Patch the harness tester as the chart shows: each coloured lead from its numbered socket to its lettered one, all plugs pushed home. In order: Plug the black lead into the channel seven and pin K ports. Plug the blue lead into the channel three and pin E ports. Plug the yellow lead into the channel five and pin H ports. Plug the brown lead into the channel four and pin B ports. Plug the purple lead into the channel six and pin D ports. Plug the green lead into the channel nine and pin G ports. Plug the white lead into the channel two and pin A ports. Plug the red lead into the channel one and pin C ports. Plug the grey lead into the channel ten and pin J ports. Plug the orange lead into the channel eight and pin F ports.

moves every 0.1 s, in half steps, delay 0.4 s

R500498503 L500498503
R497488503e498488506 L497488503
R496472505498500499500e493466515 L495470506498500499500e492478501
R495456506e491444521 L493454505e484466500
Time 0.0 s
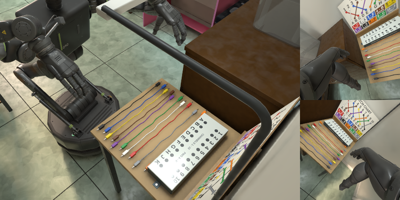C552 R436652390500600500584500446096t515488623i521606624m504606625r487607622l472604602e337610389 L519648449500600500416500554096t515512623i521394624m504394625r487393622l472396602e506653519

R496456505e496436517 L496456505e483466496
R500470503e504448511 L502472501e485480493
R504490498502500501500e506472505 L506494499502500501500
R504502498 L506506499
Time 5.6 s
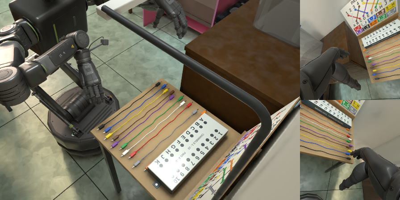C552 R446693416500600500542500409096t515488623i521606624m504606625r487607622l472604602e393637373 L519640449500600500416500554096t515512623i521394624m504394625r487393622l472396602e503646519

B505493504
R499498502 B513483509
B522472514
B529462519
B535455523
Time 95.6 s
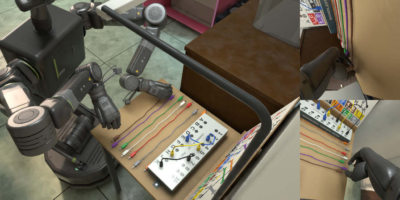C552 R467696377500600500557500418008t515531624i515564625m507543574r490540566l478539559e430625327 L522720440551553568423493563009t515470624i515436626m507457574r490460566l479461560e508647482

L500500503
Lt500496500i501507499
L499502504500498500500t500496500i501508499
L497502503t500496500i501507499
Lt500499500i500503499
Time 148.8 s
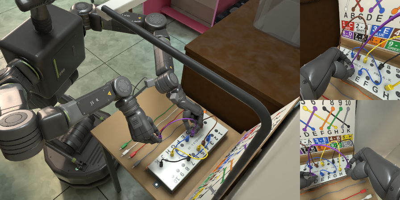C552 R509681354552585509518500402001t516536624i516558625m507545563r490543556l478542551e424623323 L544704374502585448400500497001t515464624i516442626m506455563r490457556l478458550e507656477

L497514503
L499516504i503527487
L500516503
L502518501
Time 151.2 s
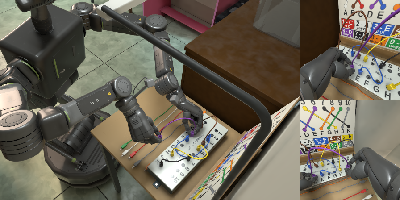C552 R509681354552585509518500402001t515536624i516558625m507545563r490543556l478542551e424623323 L544706374502585448400500497000t515463624i517442626m506455563r490457556l478458551e507658477

Lt501502500i500498500
L496492505t501504500i500496500e501490498
L491474511t500503500m500500502r500501502l500501501
L485450519500502500500i499499500m500502506r500502506l500500503
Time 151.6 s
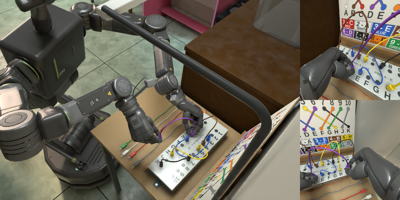C552 R509681354552585509518500402001t515536624i516558625m507545563r490543556l478542551e424623323 L544706374502585448400500496003t515465624i516440626m506455563r490457556l478458551e507658477

L479424529i499500500m500501504r500501504l500501503
L474410535503502500500m500501507r500503504l501502506e504450537
L476416539504504498500r500501505e502448535
L479440542511510496500m500500505l500500503
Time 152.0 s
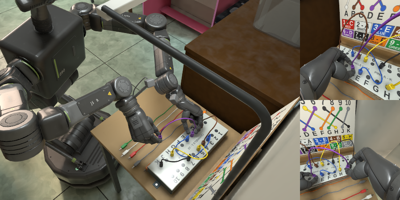C552 R509681354552585509518500402001t515536624i516558625m507545563r490543556l478542551e424623323 L544704375502585448400500496008t516469624i517437626m506455563r490457556l478458551e507656478

L485474544519518495500r500499503l500500502
L491498546525522492500m500500502
L492512548528524491500r500500501
R503498503500502500500 L489516548528524491500m500500501r500500501
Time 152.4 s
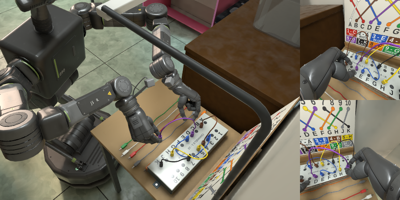C552 R509681354552585509518500402001t515536624i516558625m507545563r490543556l478542551e424623323 L539688381502586449400501498008t515469624i516436626m506457571r490461562l479461557e508647485

R519498502500506500500 L489516548528524491500
R542502506500512500500 L491516549529526490500
R569504507500518500500 L492514548529526490500
R589506508500522500500 L492516548528524491500e495484525
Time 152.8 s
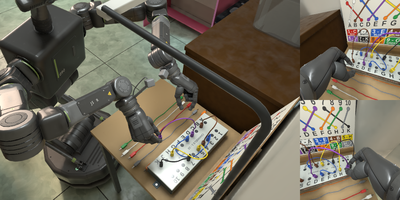C552 R509681354552585509518500402001t515536624i516558625m507545563r490543556l478542551e424623323 L537686391500593463401505512008t515469624i516436626m506457574r490460565l478461559e508643492

R599506508500526500500t501509497 L489518548528524491500
R592512508500524500500t501511496i502489496e579524577 L489516548529524490500
R577524503498520499500t501513496i502487496e567532570 L489516548529526490500
R557540497498514499500t502514495i503484494e546536551 L489516548529526490500
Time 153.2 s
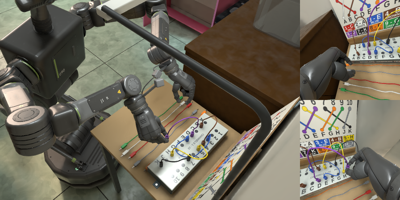C552 R517682354552585505510500401001t515536624i516558625m507545563r490543556l478542551e432624328 L535690402502598482405508531008t515469624i516436626m506457574r490460566l478461559e507641498

R532556492t502516494i503482493e530542527 L488516547529524490500
R514562489t502518493i503481492e516542508 L489516542528522491500
R506554489 L491512534521518494500
R501538493t501511496i502487495 L492508522514512496500
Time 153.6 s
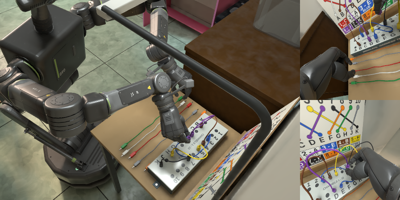C552 R535685355551586498495500400001t515536624i516558625m507545563r490543556l478542551e447629342 L534694411507600499412506546008t515469624i516436626m506457574r490460566l478461559e506638503

R499526494t501507498i501491497e502534494 L496502512507506498500
R499516494i502491497e501532493
Re500518497
hold
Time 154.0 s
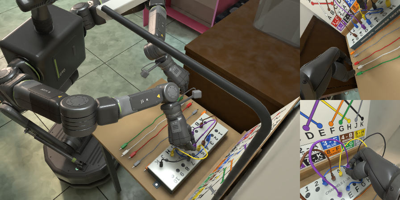C552 R542697354551586495491500400000t515537624i516558625m507545562r490543556l478542551e452637346 L532698421515597517422501562008t515469624i516436626m506457574r490460566l478461559e505637507

hold
L497500500
hold
hold
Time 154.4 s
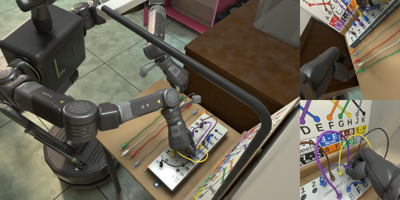C552 R542702353552586495491500400001t515536624i516558625m507545562r490543556l478542551e452642345 L532698423516597520423500564008t515469624i516436626m506457574r490460566l478461559e505637508

hold
L497498497
R497498497
hold
hold
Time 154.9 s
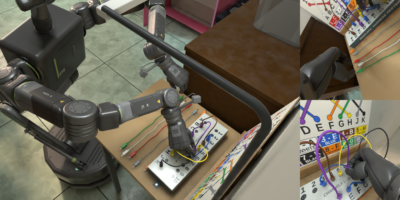C552 R542701353552585495491500400001t515536624i517558625m507545562r490543556l478542551e452642345 L532698423516597520423500564008t515469624i516436626m506457574r490460566l478461559e505637508

hold
R499500502
R499502502
R499504502
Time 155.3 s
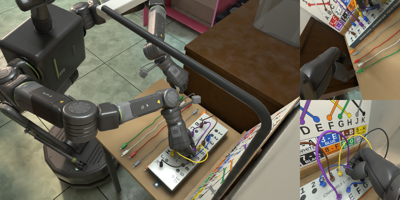C552 R542702352552585495491500400001t515536624i517558625m507545562r490543556l478542551e452642345 L532699423516597520423500564008t515469624i516436626m506457574r490460566l478461559e505637507

R497506500
R497508500
R497510500
hold
Rt501509498i501490497
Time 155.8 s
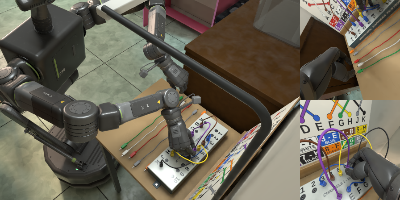C552 R542702353552585495491500400001t515536624i517558625m507545562r490543556l478542551e452642345 L532699423516597520423500564008t515469624i516436626m506457574r490460566l478461559e505637507

Rt501511497i501488496
Rt501513496i502486495
Rt501515495i502483494
R498506499t502523491i504476490
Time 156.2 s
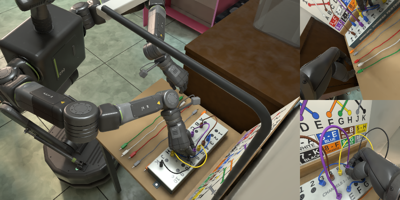C552 R542704353552585495491500400001t515536624i517558625m507545562r490543556l478542551e452643345 L532698423516597520423500564008t515469624i516436626m506457574r490460566l478461559e505637507

R498510499t503526489i505474488
R496516499i505474487
R494518501t503526489
R496520499
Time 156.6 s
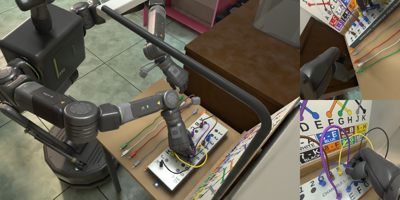C552 R542704353552585495491500400000t515536624i516557626m507545562r490543556l478542551e452643345 L532699423516597520423500564008t515469624i516436626m506457574r490460566l478461559e505637507

R500522497
R501524498 L498498499
R503524500
R500520503
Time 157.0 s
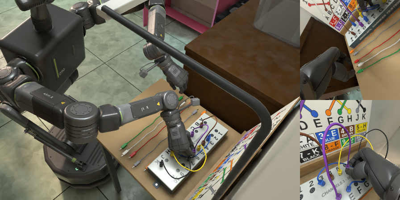C552 R542705352552585495491499400000t515536624i517557625m507545562r490543556l478542551e452644345 L532698423516597520423500564008t515469624i516436626m506457574r490460566l478461559e505637507

R498518506
R496518505
R496512502
R497506500
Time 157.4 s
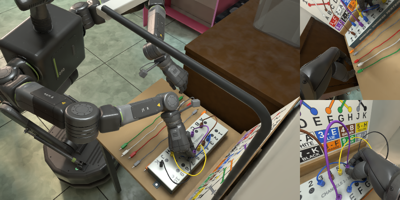C552 R542706352552585495491499400000t516536624i517557625m507545562r490543556l478542551e453645345 L532698423516597520423500564008t515469624i516436626m506457574r490460566l478461559e505637507

R497500500
R497496500
hold
hold
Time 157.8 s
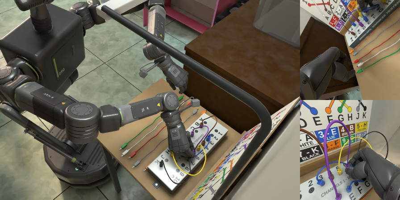C552 R542706352552585495491499400000t516537624i517557625m507545562r490543556l478542551e453645345 L532699423516597520423500564008t515469624i516436626m506457574r490460566l478461559e505637507

hold
Rt503525489i504474488 L499500502507502495500
R497498500501502498500t502516494i503483493m500499504r500499502l500499501 L499504502512502492500
Rt501502499i500498498m500499506r500499504l501498505 L499512502520504485500
Rt500494501i499505500m500499508r500499506l501498508 L500516503524504481500
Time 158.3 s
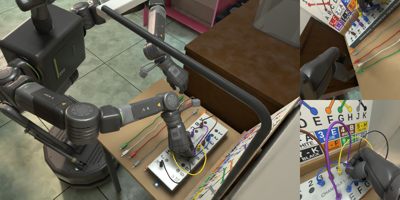C552 R542706352551586495491500400000t515537624i517557625m507545562r490543556l478542551e452645345 L532699423516597520423500564008t515469624i516436626m506457574r490460566l478461559e505637507

Rt500493501i497506500m500500506r500499504 L500518503528506479500
R497494500t500493501i498505500m499500507l500500505 L502518504528506479500
R490480502t500497500i498504500m499500506r500500502l500500504e497484497 L502520504529506477500e504494451
R482460506500498500500m499500505r500500502e492472491 L500520503529506477500
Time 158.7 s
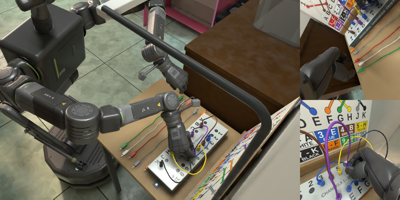C552 R542706353551586495490500401000t515536624i518558626m507544566r490542558l478540552e452645345 L533700423522594527424499565008t515469624i516436626m506457574r490460566l478461559e506636504

R471430513t500501500r500500502e484454487 L499518504529506477500
R464412522t500501500m501500500r500500502l501500500 L499518504528506479500
R459412526499496502500i500498500m500500498l500500499 L501520506528506479500
R453432523498492506500m500500498r500499501l500500498 L502520507528504479500
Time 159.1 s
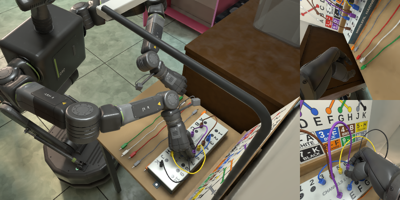C552 R542705354552586495490500400010t515529625i516564626m506543574r490541563l479539560e452644345 L534704425537583543427497568008t515469624i516436626m506457574r490460566l478461559e507636495

R441462519497484513500 L503516505522504482500
R429492514495478519500e467476468 L500510503514504489500
R420508512495474522500e465480467 L499504502508502494500
R417512513495472522500e464486465
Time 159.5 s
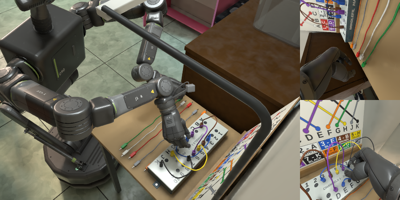C552 R535690357552586495492500400009t515530625i515565626m506544576r490541565l479539561e448634342 L535707426551566556429495571008t515469624i516436626m506457574r490460566l478461559e507636485

R417516513494472523500e462490464 L499498502
R417516513494472523500e466492469
R420514512494472523500e467492473
R417516513495472525500e467494473
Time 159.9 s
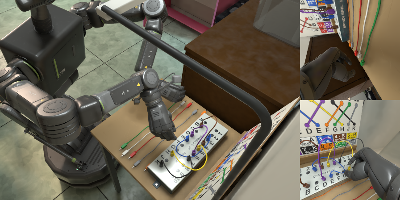C552 R521686361542591499506496400009t515530625i515564626m506543575r490540566l478539560e441628336 L536709427558554562430493571008t515469624i516436626m506457574r490460566l478461559e506638480

R417516513494472523500e468492479
R416516514494472523500
R418516516493470525500
R423514515494472523500
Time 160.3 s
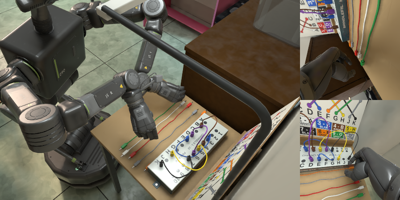C552 R504690363527596502527495404009t515530625i515564626m506543574r490540566l478539560e434626329 L536709427558553562430493571008t515469624i516436626m506457574r490460566l478461559e506638479

R437512511495478519500
R455508507497486513500
R475504505499492507500e493492499
Re497494500
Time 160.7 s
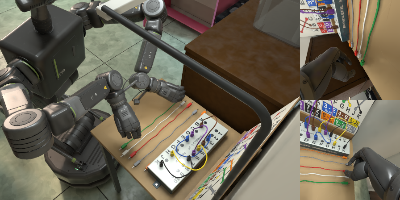C552 R486694366510599502547497412009t515530625i515564626m506543574r490540566l478539560e428625325 L536709427558553562430493571008t515469624i516436626m506457574r490460566l478461559e506638479

hold
hold
hold
hold
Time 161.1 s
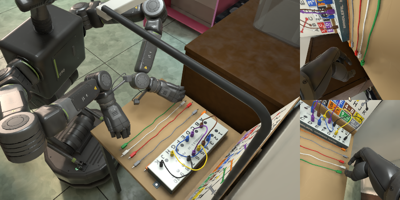C552 R476696367500600500557500418009t515530625i515564626m506543574r490540566l478539560e424625323 L536709427558553562430493571008t515469624i516436626m506457574r490460566l478461559e506638479

hold
R500496503 L500498503
hold
hold
hold
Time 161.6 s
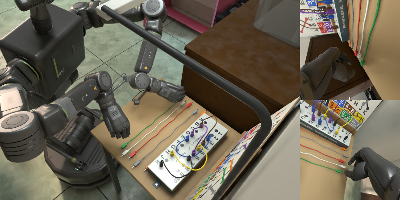C552 R476696367500600500557500418009t515530625i515564626m506543574r490540566l478539560e424624323 L536709427558553562430493571008t515469624i516436626m506457574r490460566l478461559e506638479

L496524502
L496550502500502500500
R499500502 L496550502
L497532503500500500500e502518491
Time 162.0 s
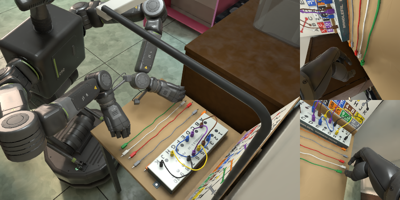C552 R476696368500600500557500418009t515530625i515564626m506543574r490540566l478539560e425624323 L536709427558553562430493571008t515469624i516436626m506457574r490460566l478461559e506638480

L493516505500494500500e500508490
L491508508500490500500
L491508508500486500500
L494506508500484500500
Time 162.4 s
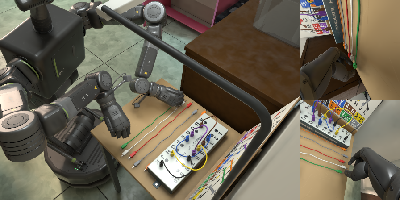C552 R477696368500600500557500418009t515530625i515564626m506543574r490540566l478539560e425624323 L535718427558553561431493572008t515469624i516436626m506457574r490460566l478461559e507643478

hold
hold
hold
L499500502500498500500t500499501i501505500
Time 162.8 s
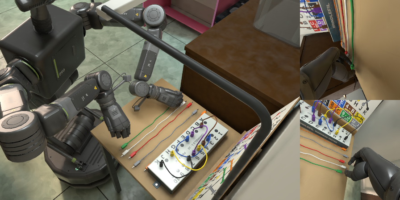C552 R476696368500600500557500418009t515530625i515564626m506543574r490540566l478539560e425625323 L534720429553553566426493566008t515469624i515437626m506457574r490460566l478461559e507645476

Lt500497501i501507500
Lt500496500i501507499
L499502504t500494500i501509499
Lt500495500i501508500
Lt500499499i501503499
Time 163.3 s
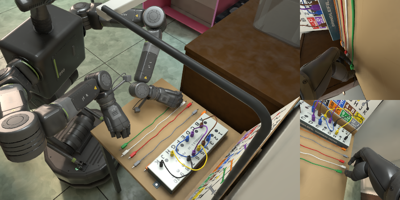C552 R476696368500600500557500418009t515530625i515564626m506543574r490540566l478539560e425625323 L534720429551553567423493564007t515469624i515437626m506456574r490460566l478461559e507646475

Lt501492497i502509496m500500499r500500499
L499500504500498503500t502484494i503516493m500500497r500500497l501500497
L495490503495500506500t502480493i504521491
L493480502488500511500m500500497r500500497
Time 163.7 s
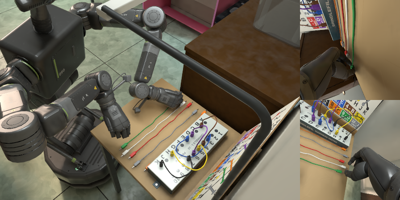C552 R476696368500600500557500418009t515530625i515564626m506543574r490540566l478539560e425625323 L534720429551553567423494563001t515466625i516442627m506456574r490460566l478461559e507646475

L492466501479500516500t501485495i502518493m500500497r500500497l501499498
L492460501472496519500t501491497i499512496m500500497l501499498
L491466498468492518500t503493498i500510497m500500497r500500497l500500498e503478554
L491476498466490516500m500500497l500500498
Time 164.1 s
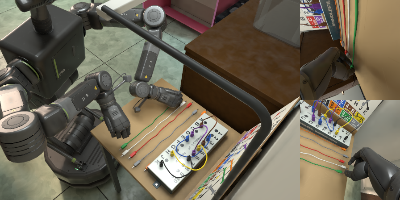C552 R476696368500600500557500418009t515530625i515564626m506543574r490540566l478539560e425625323 L533719429550556566423493563000t515464624i518443626m506456571r490460563l479461557e507646475

L493482497467488515500i502509497m500500497r500499497l500500498
L491484498467486515500t502491497m500500497l500499498
L491486498466488513500
L491486498466488513500m500499498r500499498l500499499
